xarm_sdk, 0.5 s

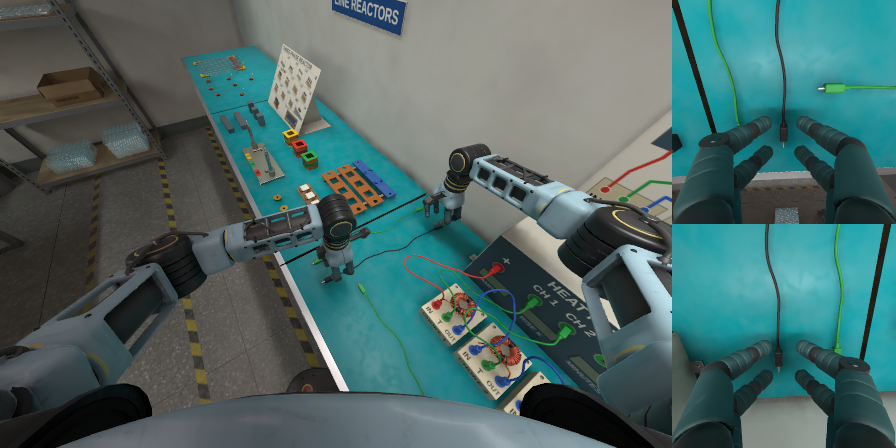R 581 -325 70, 0 0 -100, 89 45 0, 24, tips 19 -20 131, 19 20 131, -19 20 131, -19 -20 131. L 408 -2 66, 0 0 -100, -89 -45 0, 24, tips 19 20 131, 19 -20 131, -19 -20 131, -19 20 131. Base. Head 0 53. Camera 129 -2 630, 60 0 -80, 0 -100 0
right.set_servo_cartesian([580.9, -325.3, 70.3, 179.9, 0.3, 117.0])
right.set_gripper_position(183)
right.move_thumb(18.8, -19.9, 130.9)
right.move_index(18.6, 20.3, 130.7)
right.move_middle(-18.6, 19.9, 130.9)
right.move_ring(-18.6, -20.3, 130.9)
left.set_servo_cartesian([407.5, -2.0, 65.9, 179.9, 0.2, -63.2])
left.set_gripper_position(185)
left.move_thumb(18.7, 20.2, 131.4)
left.move_index(18.6, -20.2, 131.1)
left.move_middle(-18.6, -20.1, 131.0)
left.move_ring(-18.6, 19.8, 131.2)
base.move(0.0, 0.0, 0.0)
head.move(0.0, 52.7)

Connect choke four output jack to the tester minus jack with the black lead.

right.set_servo_cartesian([575.3, -331.8, 55.0, 179.8, 0.1, 117.0])
right.set_gripper_position(187)
right.move_thumb(18.8, -20.5, 130.9)
left.set_servo_cartesian([408.7, -2.6, 54.7, 180.1, 0.0, -63.2])
left.move_index(18.6, -20.0, 131.0)
left.move_middle(-18.6, -20.2, 131.0)
left.move_ring(-18.6, 19.6, 131.1)
head.move(-0.1, 52.7)
